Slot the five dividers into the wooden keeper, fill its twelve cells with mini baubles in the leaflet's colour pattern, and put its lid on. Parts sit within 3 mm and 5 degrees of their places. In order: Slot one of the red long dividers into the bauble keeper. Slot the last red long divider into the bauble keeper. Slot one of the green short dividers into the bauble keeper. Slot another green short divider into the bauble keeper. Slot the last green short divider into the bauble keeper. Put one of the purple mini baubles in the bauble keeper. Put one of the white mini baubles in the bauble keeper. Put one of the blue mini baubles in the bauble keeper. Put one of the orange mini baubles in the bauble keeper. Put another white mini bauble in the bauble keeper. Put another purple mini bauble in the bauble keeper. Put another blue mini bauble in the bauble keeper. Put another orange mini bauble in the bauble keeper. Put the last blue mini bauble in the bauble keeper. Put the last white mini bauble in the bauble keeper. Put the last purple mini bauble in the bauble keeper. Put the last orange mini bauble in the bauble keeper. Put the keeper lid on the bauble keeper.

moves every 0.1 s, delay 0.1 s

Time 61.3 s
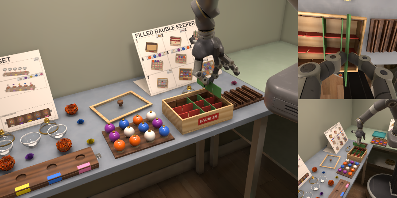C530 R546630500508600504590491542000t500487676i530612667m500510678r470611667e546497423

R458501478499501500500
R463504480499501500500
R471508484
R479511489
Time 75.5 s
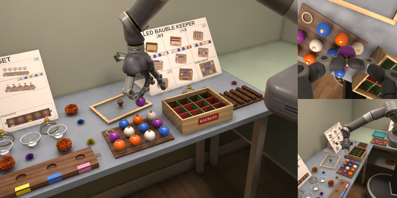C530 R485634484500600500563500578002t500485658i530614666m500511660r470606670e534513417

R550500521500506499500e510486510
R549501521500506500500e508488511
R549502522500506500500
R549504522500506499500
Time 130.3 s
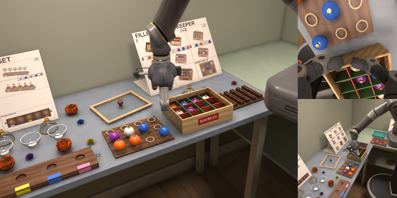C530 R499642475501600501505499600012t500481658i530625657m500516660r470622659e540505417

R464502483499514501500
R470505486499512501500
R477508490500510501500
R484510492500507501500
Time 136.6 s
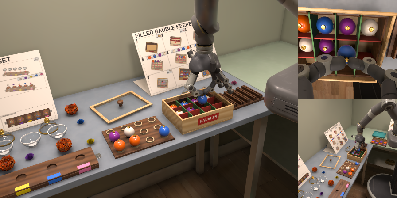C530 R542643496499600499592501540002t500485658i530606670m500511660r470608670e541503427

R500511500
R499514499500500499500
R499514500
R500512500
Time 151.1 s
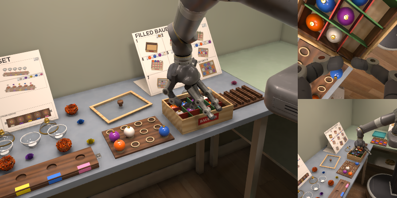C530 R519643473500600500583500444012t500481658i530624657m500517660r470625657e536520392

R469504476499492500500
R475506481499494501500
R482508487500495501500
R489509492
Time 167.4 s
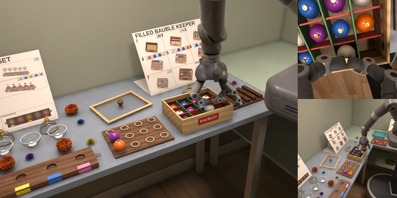C530 R547648484501600500599499514002t500485658i530605671m500510661r470606671e541503419

R500511499
R500507500
R500505500
hold
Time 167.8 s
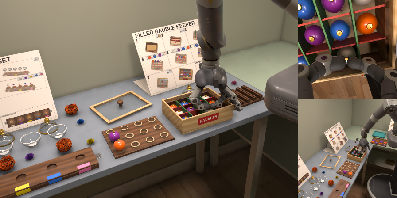C530 R547653484501600501599498514002t500485658i530605671m500510661r470606671e538508421

hold
hold
Rt500502499m500498499
Rt500501500m500499500
Rt500498500m500502500
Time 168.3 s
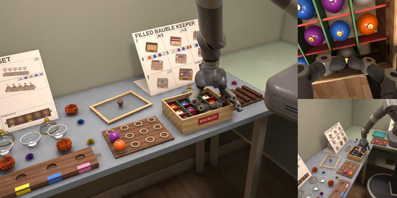C530 R547653484501600501599499514002t500485658i530605671m500510661r470606671e538508421

Rt500497500m500503500
Rt500495500m500505500
Rt500497500i500510494m500506500r500509494
Ri500514490r500513491
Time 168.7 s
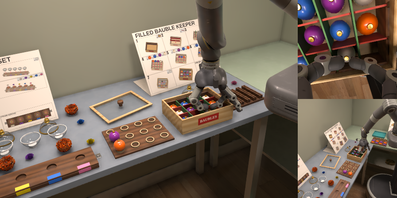C530 R547653484501600501599499514008t500482658i530605671m500514661r470606671e538507421

Ri500515489m500502499r500514490
Ri500511491r500510492
Ri500507494r500507494
Rr500505496
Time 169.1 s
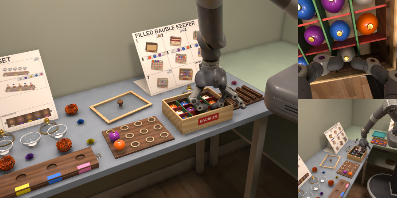C530 R547653484501600501599499514012t500481658i530621660m500517660r470620660e538507421

Ri500502498
hold
Ri500501499
hold
R501498500
R501493500
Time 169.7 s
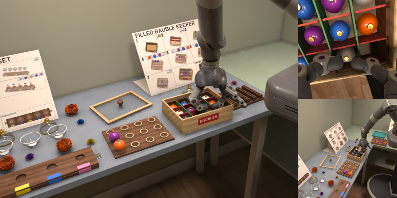C530 R547652484501600501599499514012t500481658i530624657m500516660r470624657e538507421

R498489499
R494488498
R485490496500499500500
R474491493500498500500
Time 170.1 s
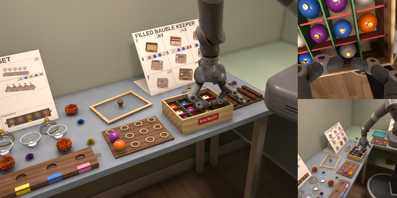C530 R545648483501600501599499514012t500481658i530624657m500517660r470624657e540505418

R463493489499497500500
R455494486499497500500e497509475
R450495485500497500500
R448495485500497500500
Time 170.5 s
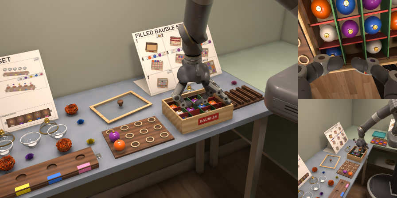C530 R528645478501600500598499518012t500481658i530624657m500517660r470624657e540506409

R448496485500496501500
R448497485500496501500
R448497485500497501500
R448498485500497501500
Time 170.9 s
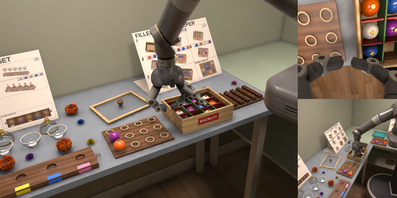C530 R505643471501600501597498524012t500481658i530624657m500517660r470624657e538512401

R449499485500497501500
R449500485499496501500
R449500485499496501500e489522497
R450501486500497501500e489523498
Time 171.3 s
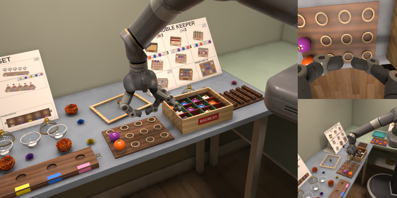C530 R482643463501600500596499529012t500481658i530624657m500517660r470624657e534520398

R454503486500497501500e489521502
R460504489
R468506492500498502500
R476508493500498502500
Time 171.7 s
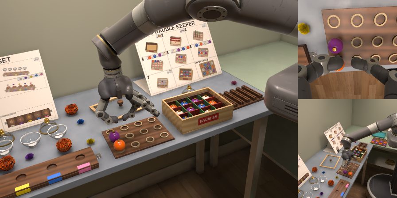C530 R463644458501600500595499532012t500481658i530624657m500517660r470624657e529530398

R486508496
R495508499
R499505500
R500502500
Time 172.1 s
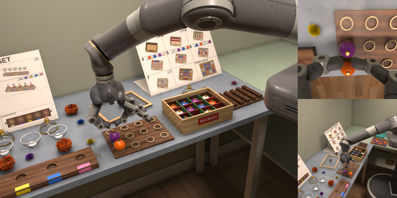C530 R457648456500600500594500533012t500481658i530624657m500517660r470624657e527535400

hold
hold
hold
R501503500
R502506501
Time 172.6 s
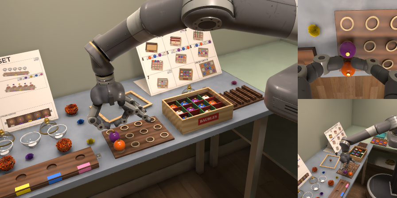C530 R457648456500600500594500533012t500481658i530624657m500517660r470624657e527535400

R502510501
R501511501500499499500
R500509501
R500506501500500500500
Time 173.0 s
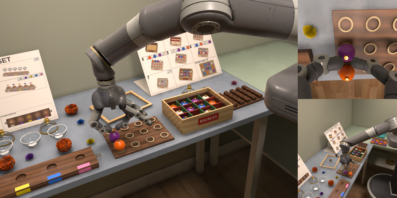C530 R458652456501600500594499534012t500481658i530624657m500517660r470624657e526538401

hold
hold
hold
R500500499t500505500m500495500
hold
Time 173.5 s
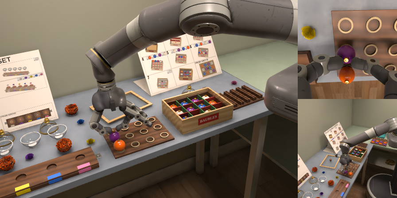C530 R458654456501600500594499534012t500481658i530624657m500516660r470624657e525539401

Rt500505500m500495500
Rt500504500m500495500
Rt500504500m500495500
Rt500500499m500499499
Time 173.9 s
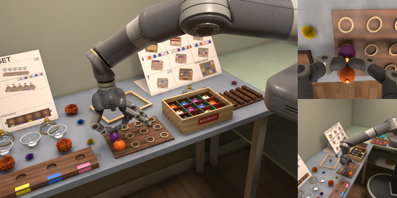C530 R458654456501600500594499534002t500486659i530624657m500511660r470624657e525539401

R500500500t500501497i500497503m500496497r500496504
Ri500495505r500493506
Rt500503498i500493506m500495498r500493506
R500499500i500492506r500493506
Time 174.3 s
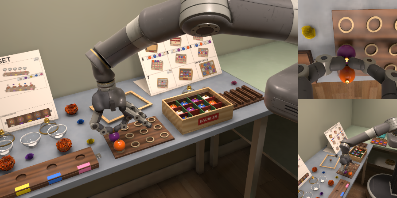C530 R458654456501600500594499534002t500485658i530620661m500511660r470619662e525539401

R500498500i500492506m500496499r500492506
R500497500i500492506m500496498
R500496500i500492505r500498502
R500495500i500493504r500498501
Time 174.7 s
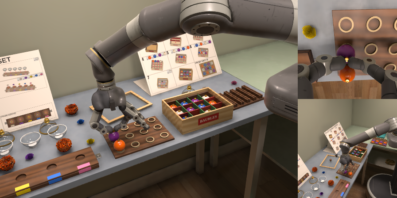C530 R458653456501600500594499534002t500485658i530612667m500511660r470612667e525538401

R500495501
Ri500498502
Ri500499501r500497502
Rr500496502
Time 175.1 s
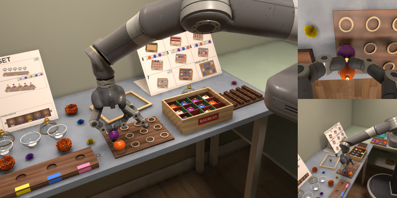C530 R458651456501600500594499534002t500485658i530607670m500511660r470610668e526537401

hold
R501497500
R501493500r500498501
R506487501500499500500
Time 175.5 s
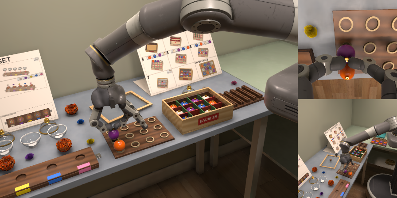C530 R458650456501600500594499534002t500485658i530605671m500511660r470606670e526537401

R515481504500497500500
R526479508500494500500
R537481512500491500500e514470497
R544484514500489500500
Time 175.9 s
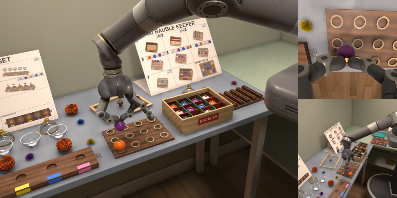C530 R466643459500600500592500540002t500485658i530605671m500511660r470605671e529528400

R548487514500489499500
R549489514499488499500
R549491515499488499500
R549493516500489499500
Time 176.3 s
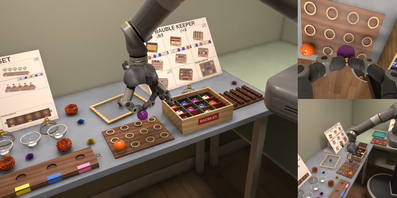C530 R487637466499600500583501556002t500485658i530606671m500511660r470605671e537513401

R550494516500489499500
R550495515500488499500e516476513
R550496515500488499500e516478514
R550497516500488499500e517479518
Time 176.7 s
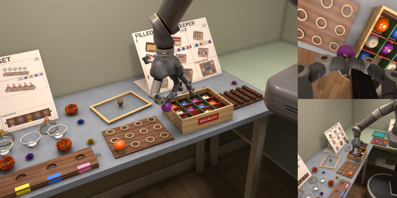C530 R509635473500600500571500570002t500485658i530606671m500511660r470605671e545501408

R549498516500488500500
R550500516500489500500
R550501515500489499500
R548502515500488499500
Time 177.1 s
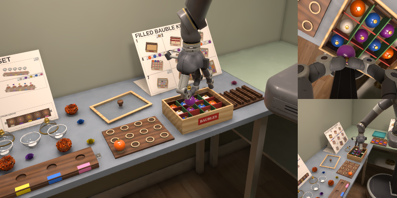C530 R534634481499600500556501583002t500485658i530606671m500511660r470605671e555490421

R547503515500489499500
R544505513500490499500
R537506511500491500500
R529509509500493500500
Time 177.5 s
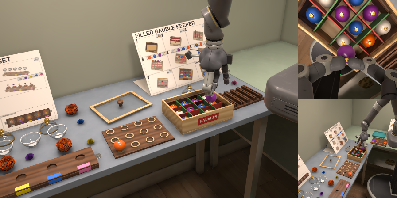C530 R553636487499600499541501591002t500485658i530606671m500511660r470605671e562485433

R521511507500496499500
R512511504500498499500
R504509501
R501506500
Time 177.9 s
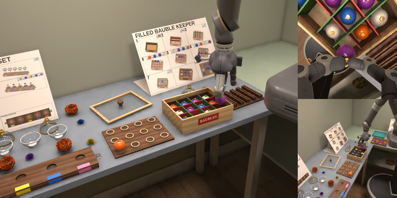C530 R559640489500600499537501593002t500485658i530606671m500511660r470605671e562486439

hold
Rt500503499m500495497
R500500500
hold
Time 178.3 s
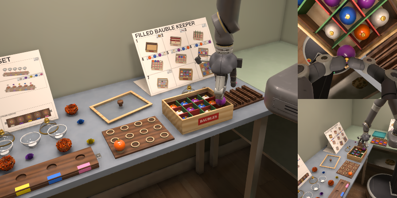C530 R559641489500600499537501593002t500485658i530606671m500511660r470605671e561487440

R500501500501500500500
R500503500502500499500
R500508499503500499500e492505497
R500512499504499498500
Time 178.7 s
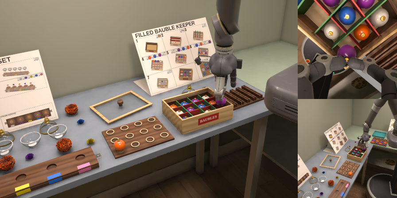C530 R559643489501600501537498593002t500485659i530606671m500511660r470605671e560487440

R500513499504499498500
R500512500
R501510500
R500506500
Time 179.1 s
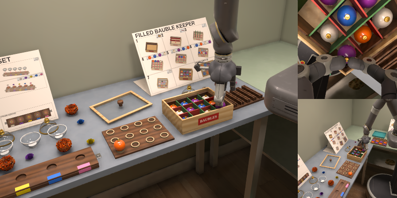C530 R559648489503600506536494593002t500485659i530606671m500511660r470605671e556490440

R499503500
hold
hold
hold
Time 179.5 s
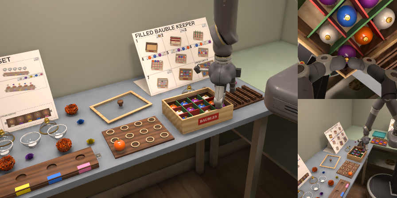C530 R559650489503600506536494593002t500485659i530606671m500511660r470605671e555491442

hold
R501499500498500501500
R501499500496501502500
R501499501495501502500
R501500501495500502500
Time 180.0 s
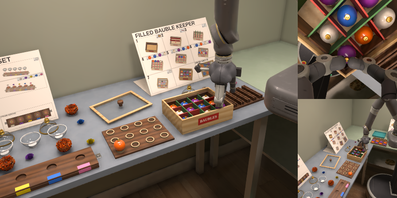C530 R559649489501600503537497593002t500485659i530606671m500511660r470605671e556491444

R500501500
hold
hold
Rt500502499m500496498
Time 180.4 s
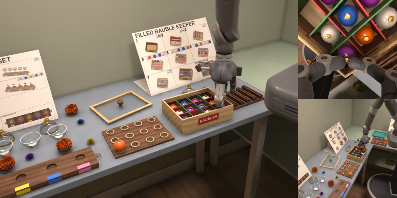C530 R559650489499600498537502593002t500485659i530606671m500511660r470605671e557491447

R500501500t500501499m500499499
Rt500499500m500501500
R500500500t500498500m500502500
Rt500496500m500504500
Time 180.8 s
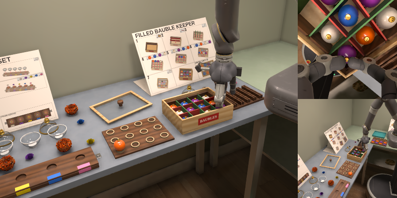C530 R559650489499600498537502593003t500485658i530606671m500511660r470605671e557492447

Rt500496500i500508495m500506500r500508495
Ri500513491r500513491
Ri500515489m500503500r500515489
Ri500511491r500511492
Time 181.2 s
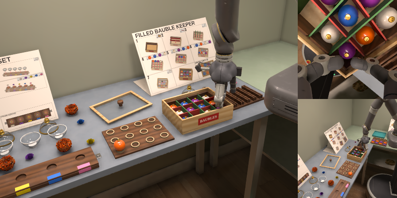C530 R559650489499600498537502593012t500481658i530616664m500517660r470616664e557492447

Ri500507494r500507494
Ri500504496r500505496
Ri500503498
hold
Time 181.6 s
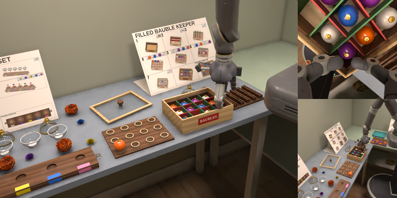C530 R559650489499600498537502593013t500481658i530623658m500517660r470623658e557492447

R500499500
R500495500
R500490500
R497489498500498500500
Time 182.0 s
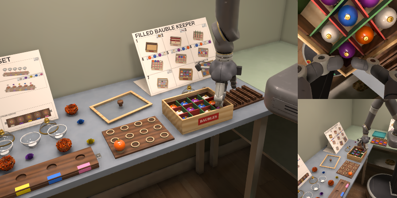C530 R559647489499600498537502593013t500481658i530625657m500517660r470624657e558490445

R492490496500497500500
R482492492500493500500
R473494488500488500500
R464495484500485500500
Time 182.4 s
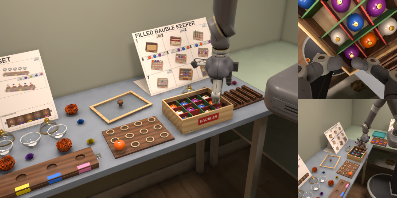C530 R553644486499600499529502596013t500481658i530625657m500517660r470624657e559488441

R458496481500483500500
R456497480500482500500
R456497479500482500500
R456498479500481500500e489507479
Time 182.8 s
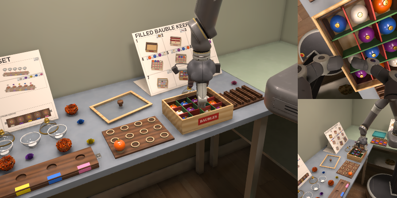C530 R535642478500600499503501600013t500481658i530625657m500517660r470624657e556489432

R456498480500481500500
R456499480500481500500
R456499480500482501500
R456500480500482501500
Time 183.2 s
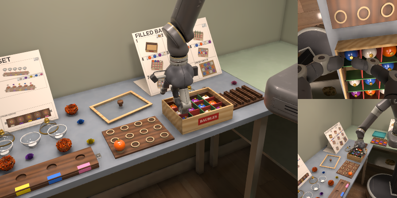C530 R516642468501600499474501596013t500481658i530625657m500517660r470624657e551493423

R455500480500482501500
R456500479500481501500
R456500480500481501500
R456501481500482501500e486516490
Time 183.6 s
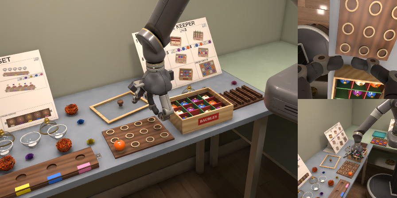C530 R496642459501600499447501585013t500481658i530625657m500517660r470624657e547497419

R456502480500482501500e485518491
R457503480500482501500
R459503482500483501500
R464504484500485501500
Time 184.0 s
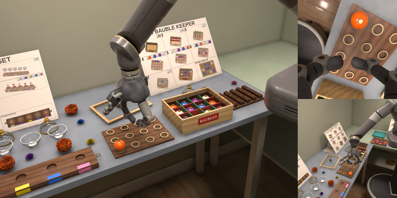C530 R477643450501600500426501567013t500481658i530625657m500517660r470624657e540505415

R469506486500487501500
R476507489500490501500
R483508492500493501500
R491508495500496501500
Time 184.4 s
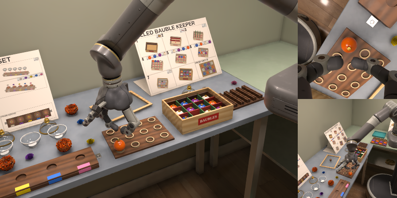C530 R464646444500600500415500552013t500481658i530625657m500517660r470624657e535513414

R497507499
R500504501
hold
hold
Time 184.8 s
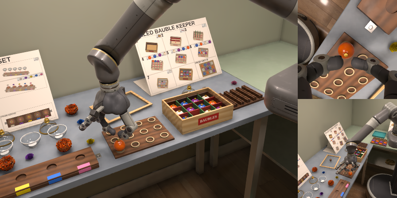C530 R462648443500600500414500550013t500481658i530625657m500517660r470624657e533516415

R501502500
R501506500
R501510500
R501511500
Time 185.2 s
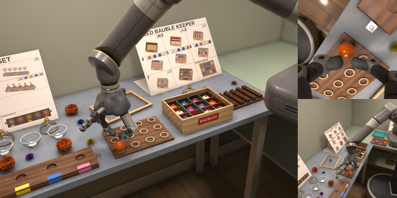C530 R463650443500600500414500551013t500481658i530625657m500517660r470624657e533516415

R501509500
R500505500
R500502500
hold
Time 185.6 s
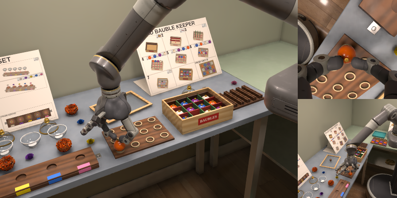C530 R463653443500600500414500551013t500481658i530625657m500517660r470624657e531518415

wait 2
Rt500506500m500495500
R500500501
Rm500495500
Rt500505499m500495500
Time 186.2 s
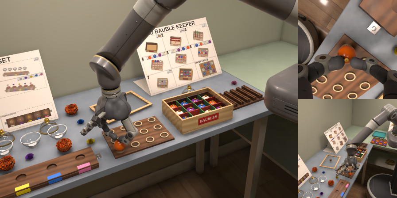C530 R463653443500600500414500551005t500485658i530625657m500513660r470624657e531518415

Rm500495500
Rt500500499m500498499
Rt500501498i500497503m500496497r500495504
Ri500494505r500493506
